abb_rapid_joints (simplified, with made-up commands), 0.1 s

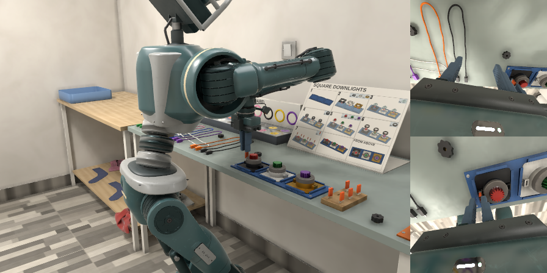R joints 97 6 -109 115 -92 71 -82, 288 32 68, 0 0 -100, 19 -98 0, 13. L joints 90 54 -91 121 -91 89 -111, 381 197 131, 0 1 -100, 1 -100 -1, 70. Torso joints 369. Base. Camera -372 -1037 456, 41 87 -26, 90 -43 -3
T_ROB_R: MoveAbsJ [96.8,6.0,-108.6,115.5,-91.5,71.1,-82.2], v10, fine, tool0;
T_ROB_R: g_MoveTo 12.8;
T_ROB_L: MoveAbsJ [90.1,53.6,-91.1,121.4,-90.5,89.4,-111.5], v10, fine, tool0;
T_ROB_L: g_MoveTo 69.8;
Set_torso [368.6];
Set_base [0.0,0.0,0.0];

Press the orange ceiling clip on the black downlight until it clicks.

T_ROB_R: MoveAbsJ [95.9,4.8,-109.2,114.4,-92.4,70.7,-81.9], v60, fine, tool0;
T_ROB_L: MoveAbsJ [90.1,53.5,-91.1,121.4,-90.5,89.5,-111.5], v10, fine, tool0;
Set_base [0.2,0.1,0.0];
